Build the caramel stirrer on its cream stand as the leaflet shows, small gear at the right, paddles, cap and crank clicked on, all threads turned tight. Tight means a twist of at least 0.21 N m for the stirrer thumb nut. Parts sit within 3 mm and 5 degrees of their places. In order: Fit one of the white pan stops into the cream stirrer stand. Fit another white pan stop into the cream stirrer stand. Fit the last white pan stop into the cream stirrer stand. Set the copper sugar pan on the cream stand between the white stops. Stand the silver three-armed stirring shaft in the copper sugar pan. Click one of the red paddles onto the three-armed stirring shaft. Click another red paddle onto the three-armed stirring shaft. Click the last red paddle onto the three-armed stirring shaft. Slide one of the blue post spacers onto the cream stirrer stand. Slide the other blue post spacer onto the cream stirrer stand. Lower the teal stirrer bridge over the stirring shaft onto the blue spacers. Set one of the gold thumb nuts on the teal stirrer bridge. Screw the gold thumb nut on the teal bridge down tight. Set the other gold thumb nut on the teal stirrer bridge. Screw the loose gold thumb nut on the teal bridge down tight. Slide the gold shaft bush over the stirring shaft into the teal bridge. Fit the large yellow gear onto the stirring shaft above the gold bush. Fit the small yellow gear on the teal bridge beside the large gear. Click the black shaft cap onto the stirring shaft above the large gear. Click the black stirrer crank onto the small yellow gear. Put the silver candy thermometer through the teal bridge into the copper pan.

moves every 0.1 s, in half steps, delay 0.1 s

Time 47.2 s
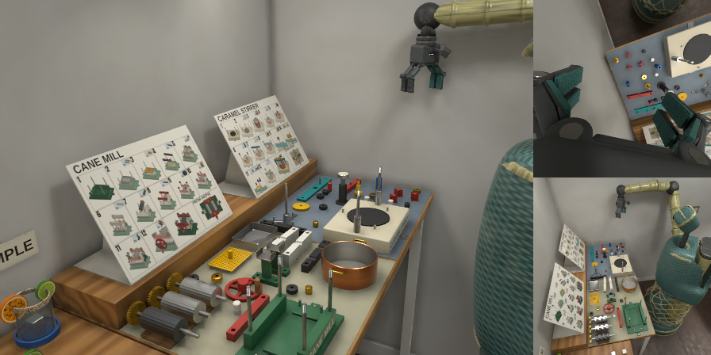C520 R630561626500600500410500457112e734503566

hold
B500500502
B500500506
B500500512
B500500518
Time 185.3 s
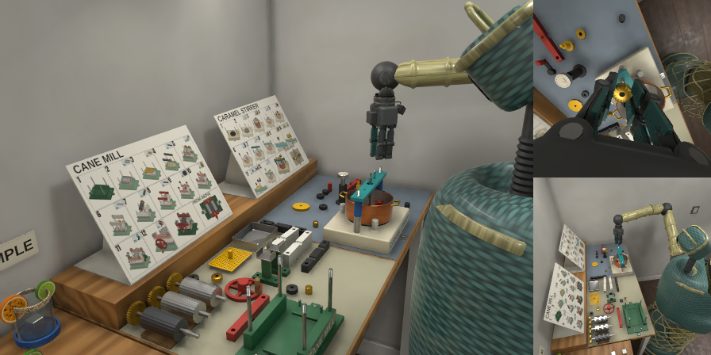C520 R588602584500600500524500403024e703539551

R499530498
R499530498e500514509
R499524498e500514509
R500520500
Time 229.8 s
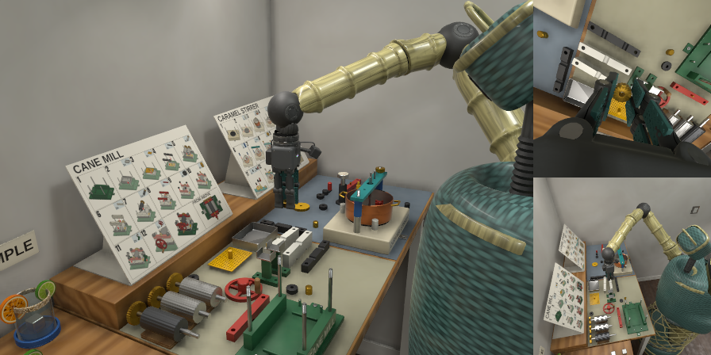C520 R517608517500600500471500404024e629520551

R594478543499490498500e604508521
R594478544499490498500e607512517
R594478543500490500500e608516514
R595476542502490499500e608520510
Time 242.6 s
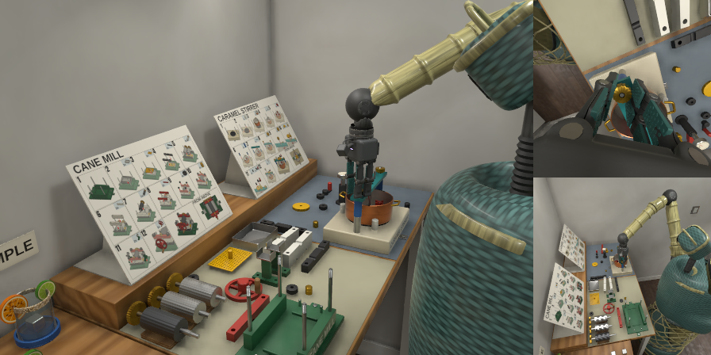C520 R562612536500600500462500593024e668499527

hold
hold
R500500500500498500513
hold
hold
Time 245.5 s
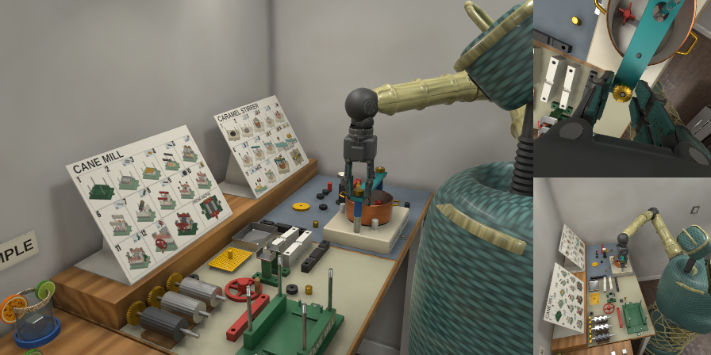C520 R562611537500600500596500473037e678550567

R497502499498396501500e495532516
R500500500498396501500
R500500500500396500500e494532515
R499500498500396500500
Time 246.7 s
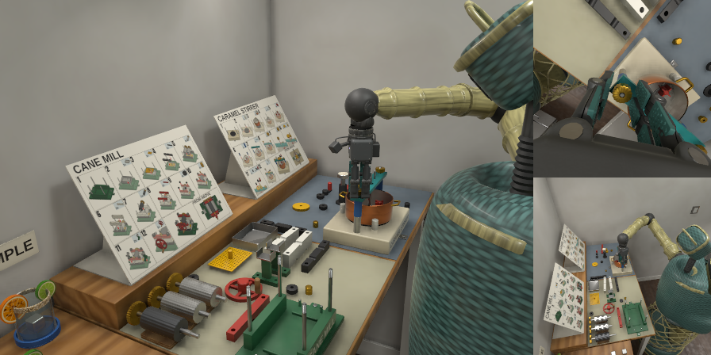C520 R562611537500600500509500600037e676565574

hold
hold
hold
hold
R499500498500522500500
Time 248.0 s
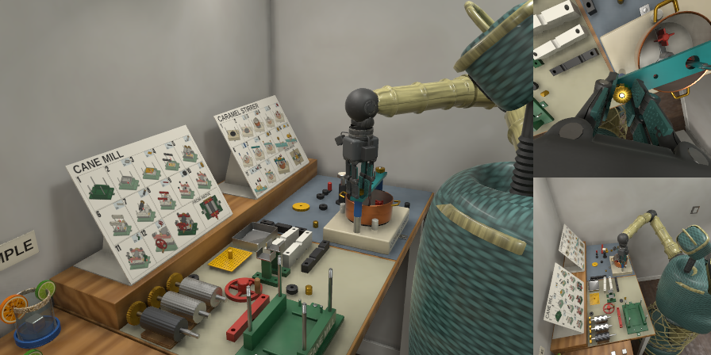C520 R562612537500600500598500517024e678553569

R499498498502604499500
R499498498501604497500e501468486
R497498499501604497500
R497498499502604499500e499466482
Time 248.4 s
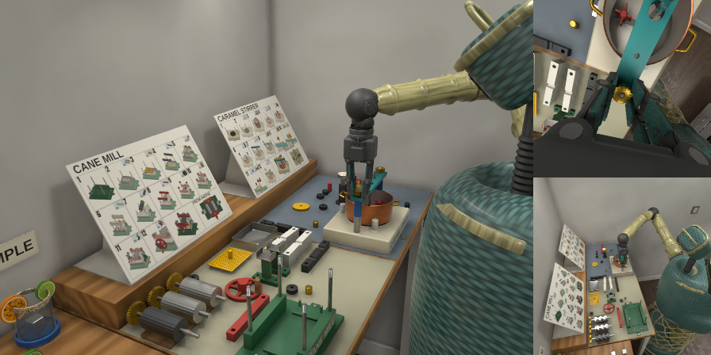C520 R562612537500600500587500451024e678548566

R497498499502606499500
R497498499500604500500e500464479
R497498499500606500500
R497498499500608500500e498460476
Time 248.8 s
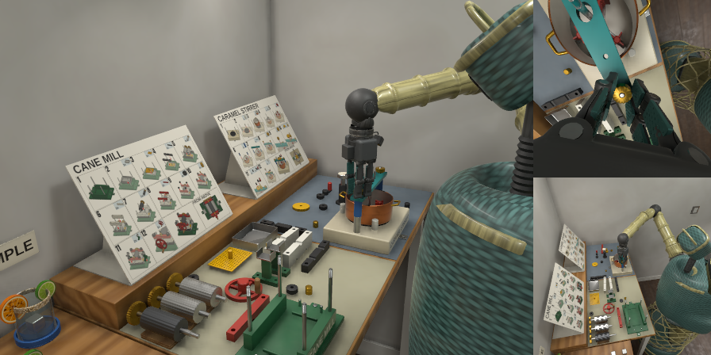C520 R562612537500600500527500404024e679540562

R497498499502610499500e497462477
R498498501502610499500
R498498501502610499500e495454469
R498498501502610499500
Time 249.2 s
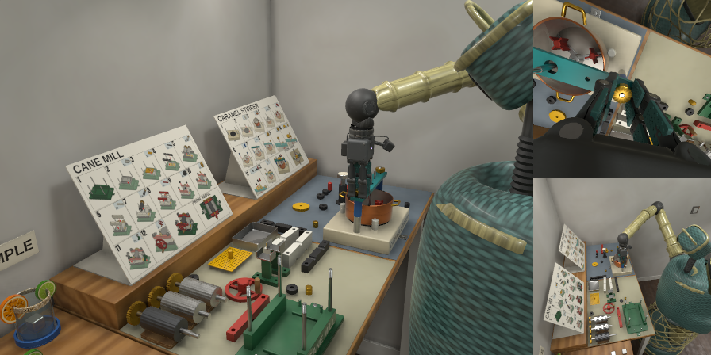C520 R562612537500600500439500421024e678529555

R498498501500610500500e493452463
R498498501502610499500
R498498501502610499500e488448457
R499498503502610499500
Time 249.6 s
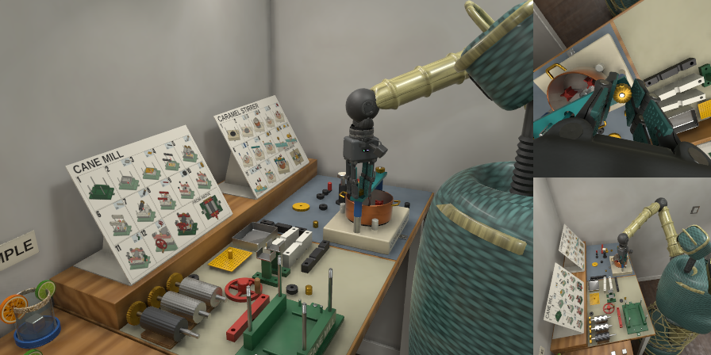C520 R562612536500600500400500492024e676518546

R499496503501610497500e481444449
R499496503501608497500
R499496503502610499500e474438439
R499496503502606499500
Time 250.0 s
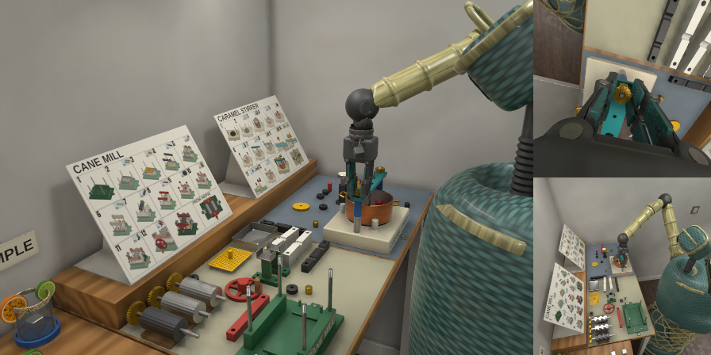C520 R562612536500600499426500568024e672506535

R499496503502572499500e478458451
R499496503502530499500
hold
hold
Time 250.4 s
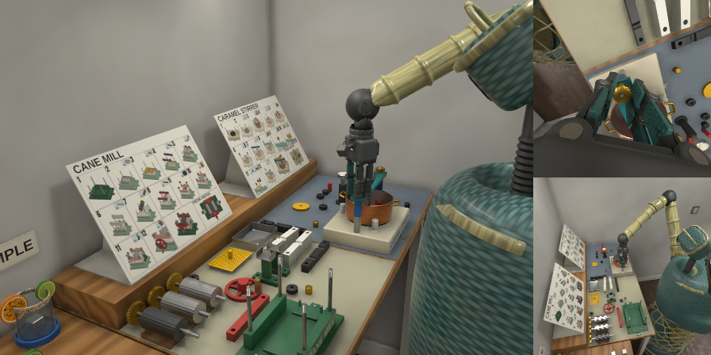C520 R562612536500600499462500593024e669500528

R500500500500500500500
hold
hold
hold
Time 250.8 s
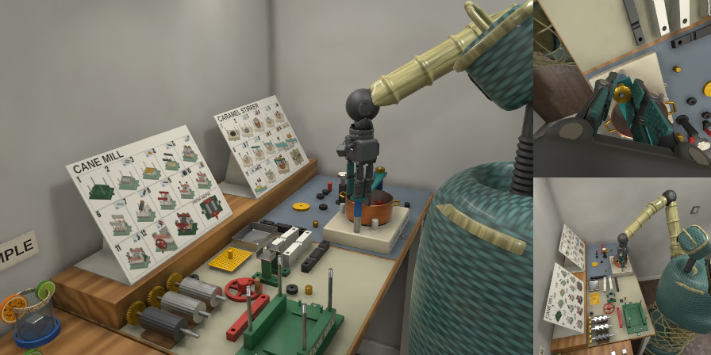C520 R562612536500600499463500593024e669500528

R500500500500500500500
hold
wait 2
R500500500500498500513
hold
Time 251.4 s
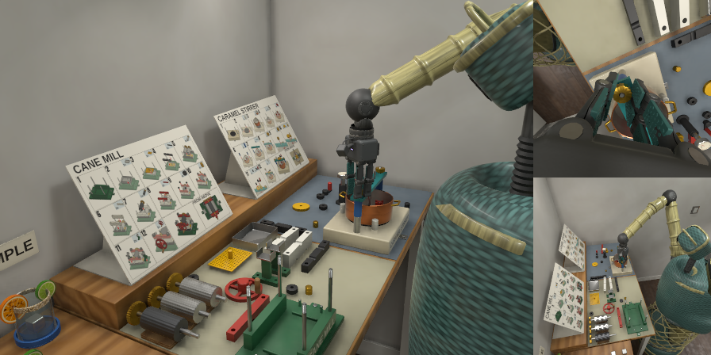C520 R562612536500600499463500593024e669500528

hold
hold
R499498498500494500500
R500498500502456499500e510522527
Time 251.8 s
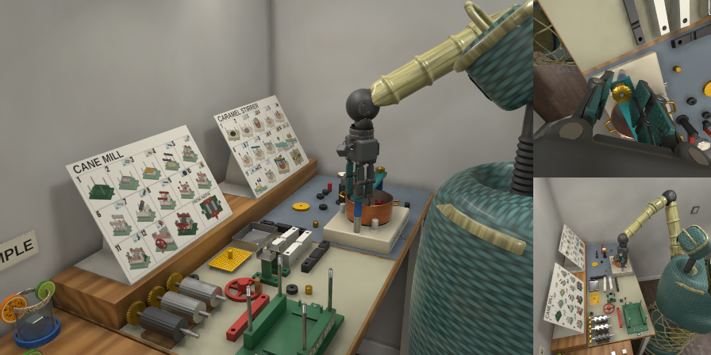C520 R562612536500600499462500593037e669500528

R498498501502414499500e522546554
R499500503500394500500
R501500502498390501500e524562562
R499500498500390500500e521562559
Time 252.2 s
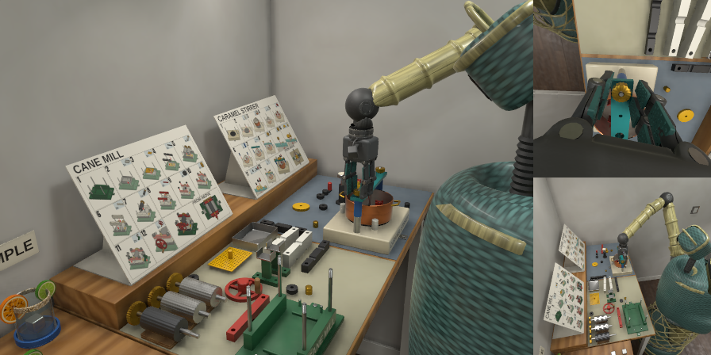C520 R562612537500600500415500552037e674512540

R499500498500392500500
R500502500499392498500e511554546
R499500498499390498500
R500500500498390501500e508554541
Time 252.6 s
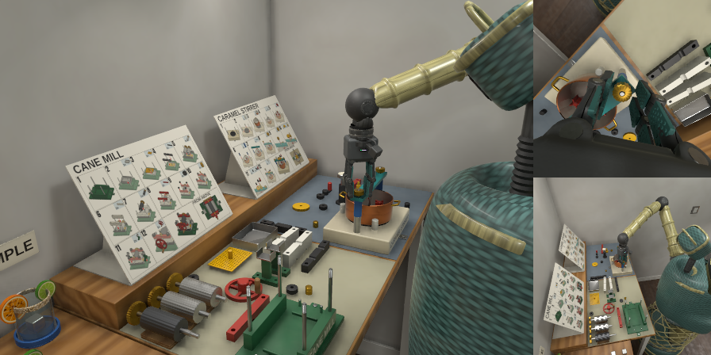C520 R562612537500600500402500482037e677521548

R499500498498390501500
R499502498498390501500e503548535
R499500498500392500500e502548533
R500500500500392500500
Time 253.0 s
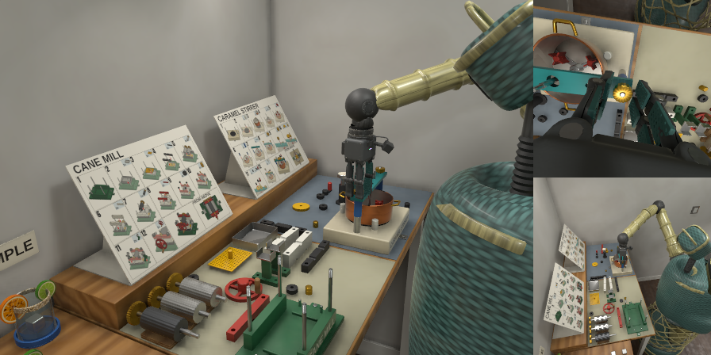C520 R562612537500600500447500415037e678531556

R500500500498390501500e501542527
R499500498498392501500
R499502498500394500500e499538523
R499502498500396500500
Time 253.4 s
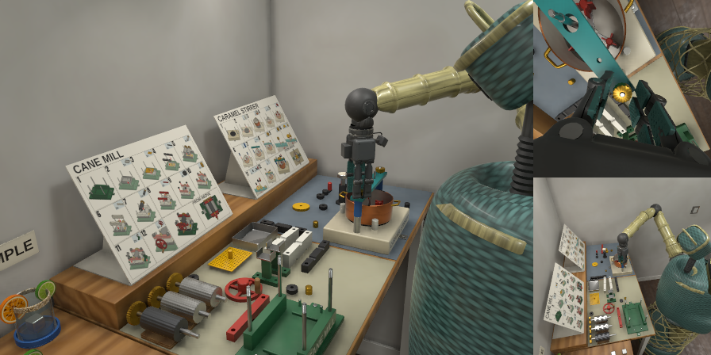C520 R562612537500600500535500406037e678542564

R499500498498396501500e499536519
R499500498498396501500
R500502500500396500500e496536518
R498500501500396500500
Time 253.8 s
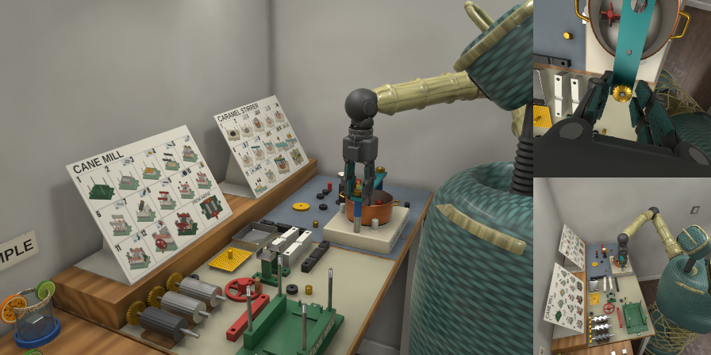C520 R562612537500600500591500459037e678550567

R497500499498396501500e495534516
R499500498498396501500
R502500499500396500500e497532515
R499500498500396500500
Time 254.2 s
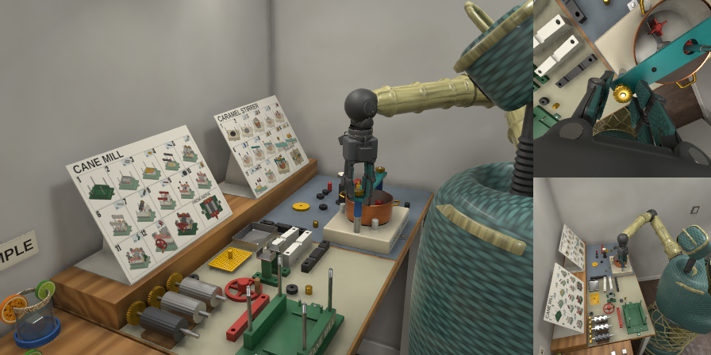C520 R562612537500600500594500535037e677557571

R499500498498396501500e493530513
R499500498498396501500
R500500500498396501500e495530512
R500500500500408500500
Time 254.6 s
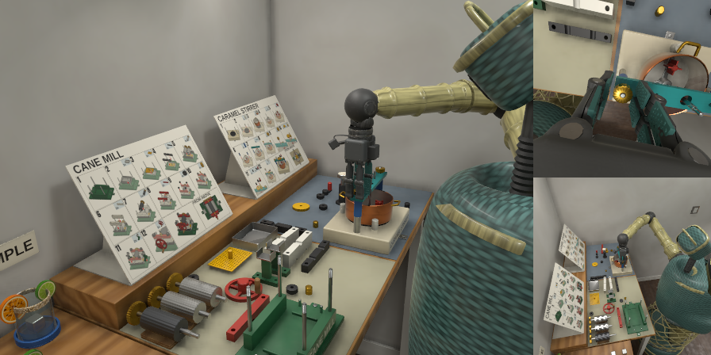C520 R562612537500600500541500591037e676563573

R498500501500448500500
R499500498500484500500
hold
R500500500500500500482
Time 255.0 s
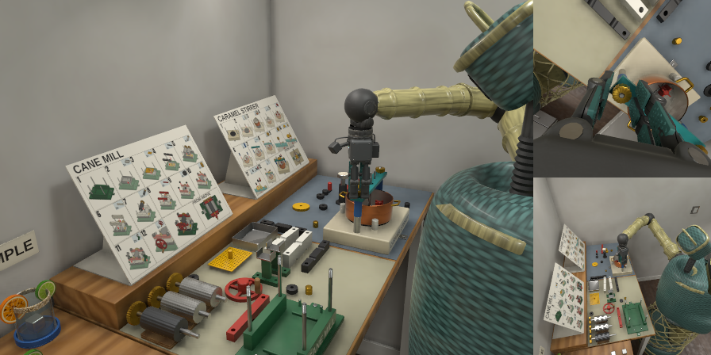C520 R562612537500600500508500600037e676564574

hold
hold
hold
R499500498500514500500
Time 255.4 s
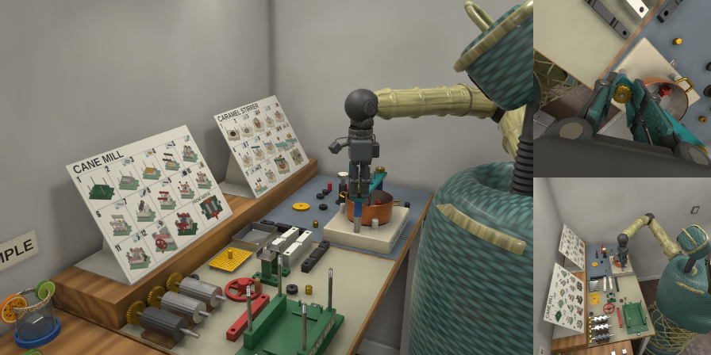C520 R562612537500600500508500600024e676564574

R499500498500552500500e503490496
R499500498500588500500
R499500498502602499500e503474489
R499500498502604499500
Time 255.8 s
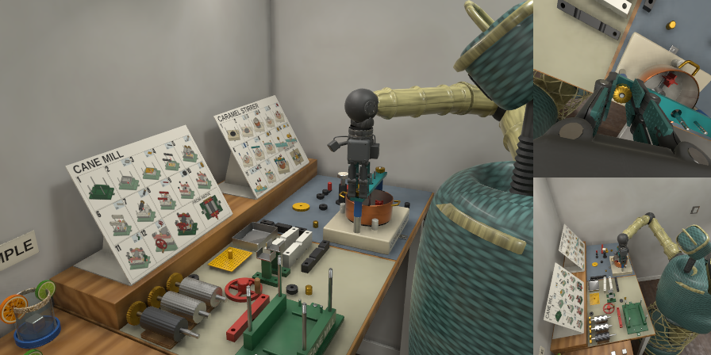C520 R562612537500600500552500585024e677560572

R499500498502604499500e503474489
R499500498502606499500
R499500498501604497500e502470487
R499500498501604497500
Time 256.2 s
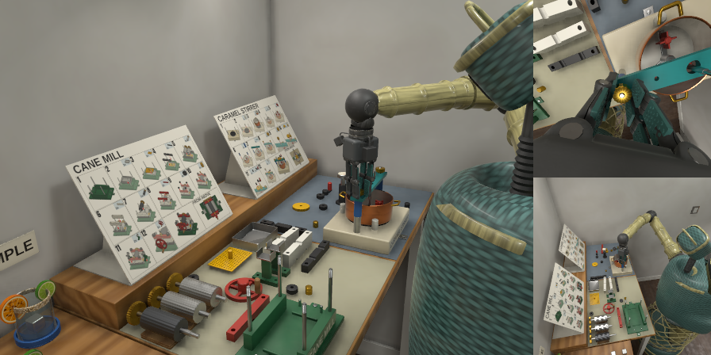C520 R562612537499600500597501523024e678554570

R499500498501604497500e501468486
R499500498502604499500
R497500499501604497500e499466485
R497500499501604497500
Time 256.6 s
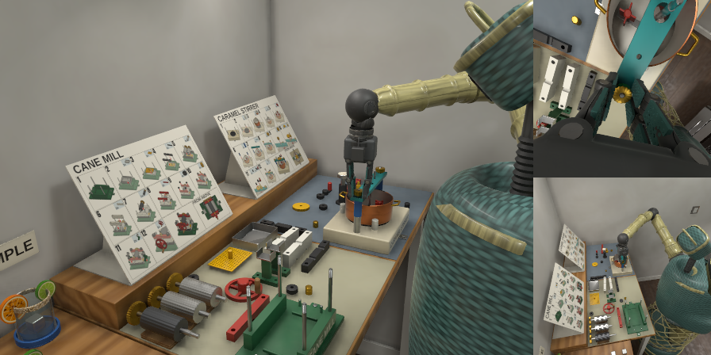C520 R562612537499600500590500456024e679549567

R497500499502604499500e499466482
R497498499502604499500
R497498499502606499500e498464480
R497498499502608499500
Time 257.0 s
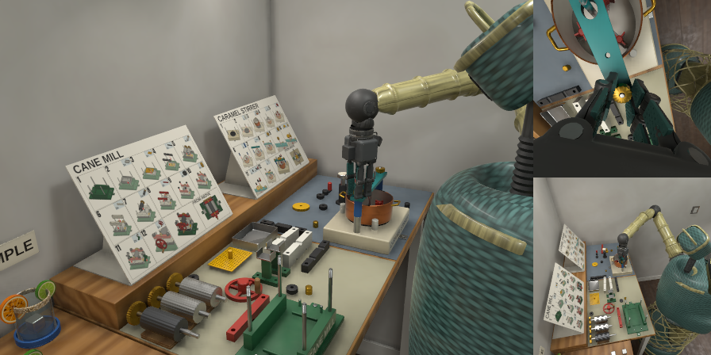C520 R562612537500600500523500403024e679539562

R498498501500610500500e497460474
R498498501500610500500e496460472
R498498501502610499500e495458471
R498498501502610499500
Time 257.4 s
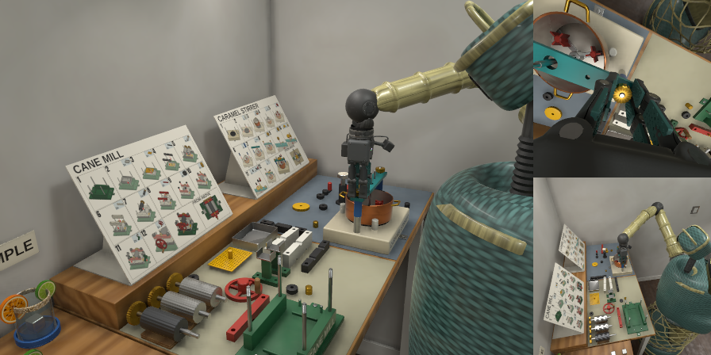C520 R562612537500600500452500412024e679533557

R498498501502610499500e493452465
R498498501502608499500
R498498501502608499500e487448459
R498498501502610499500
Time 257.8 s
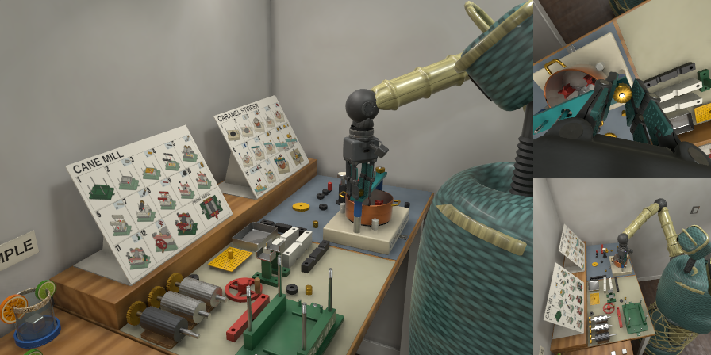C520 R562612537500600500401500485024e677520548

R499498503502610499500e482442450
R499498503501610497500e480444450
R499496503501610497500e476442443
R499496503502610499500
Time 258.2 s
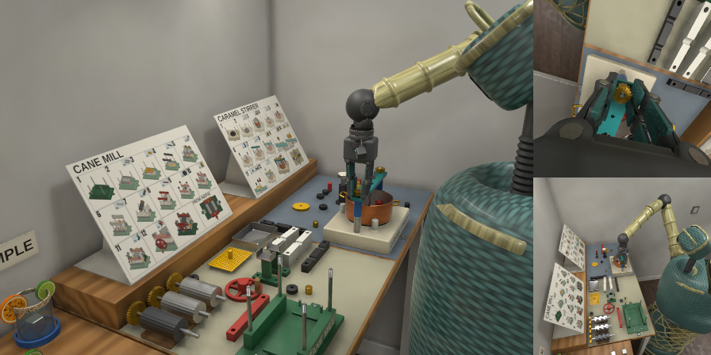C520 R562612536500600499416500555024e674511540

R499496503502586499500e475448445
R499496503502540499500
R499496503502510499500
hold
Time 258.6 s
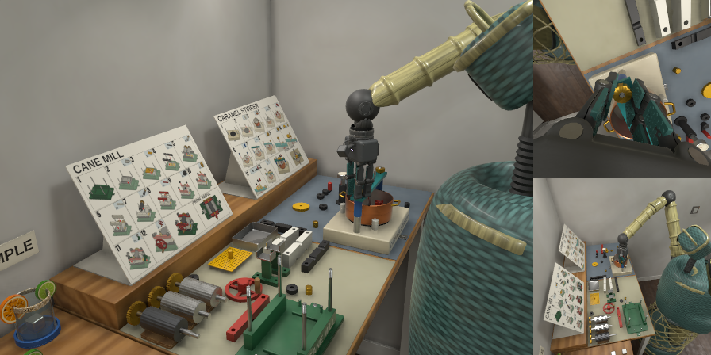C520 R562613536499600499462500592024e670501530

hold
R500500500500500500500
hold
hold
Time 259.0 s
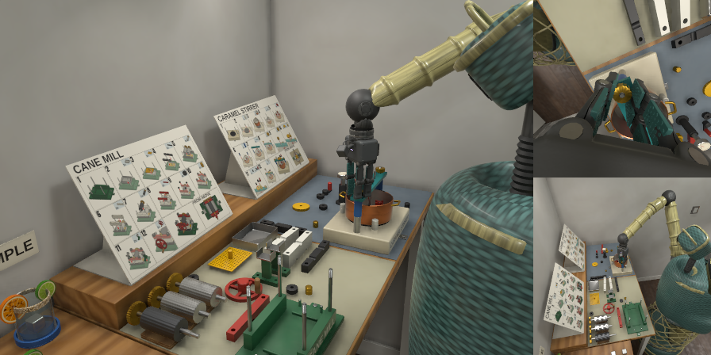C520 R562613536499600500463500593024e669501530

hold
R500500500500500500500
hold
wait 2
R500500500500498500513
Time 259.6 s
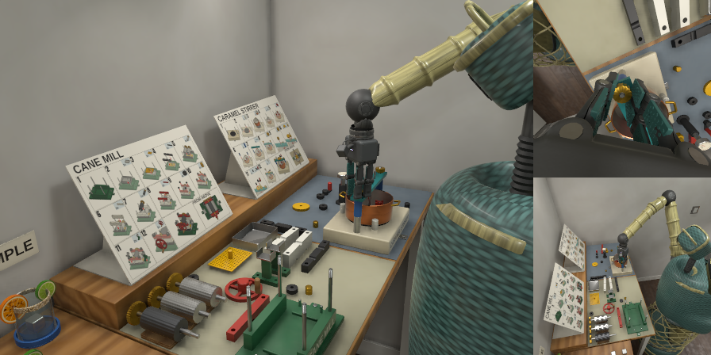C520 R562613536499600499464500593024e669501529

hold
hold
hold
R499498498500488500500
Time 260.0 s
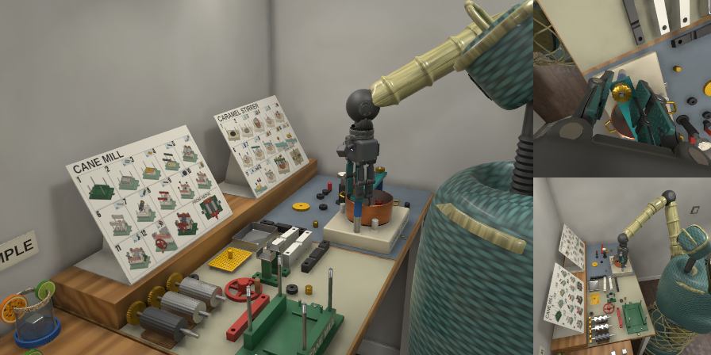C520 R562613537499600499463500593037e670501530

R500498500502448499500e512526530
R499498503502412499500e520548553
R498500501500396500500e523558563
R499500498498392501500
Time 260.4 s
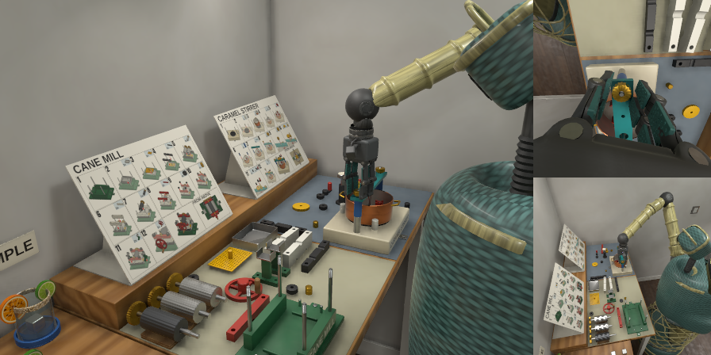C520 R562612537500600500419500559037e673510539

R499500498500390500500e518558554
R499500498500390500500
R500502500499392498500e511556546
R500502500499392498500
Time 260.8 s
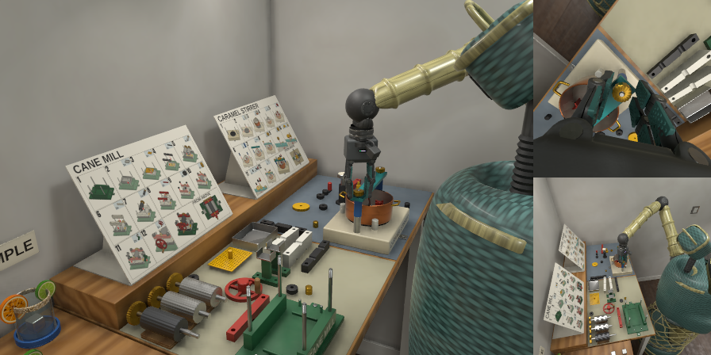C520 R562612537500600500400500490037e676519547

R499502498498390501500e508552539
R499500498498390501500
R500500500500390500500e504548532
R499500498500390500500
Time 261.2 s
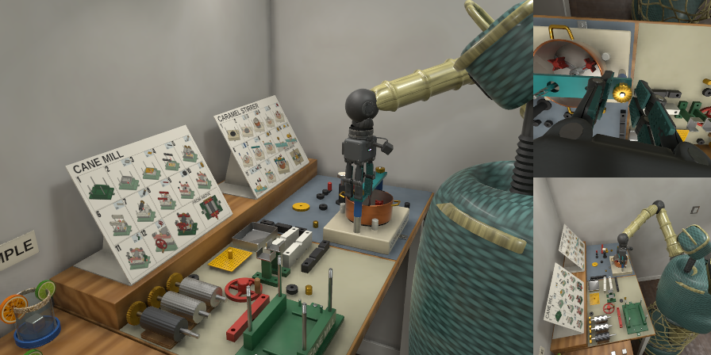C520 R562612537500600500449500414037e678532557

R499500498498392501500e502544529
R499500498498392501500
R500502500500392500500e500540525
R499500498500394500500
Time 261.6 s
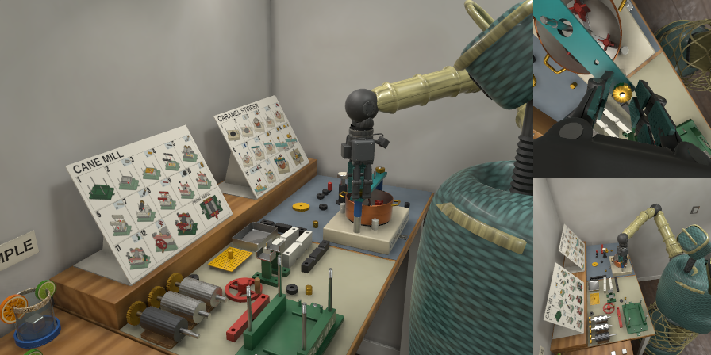C520 R562612537500600500527500404037e679541563

R497500499498396501500e497538520
R499500498498396501500
R500502500500396500500e497536520
R500500500500396500500
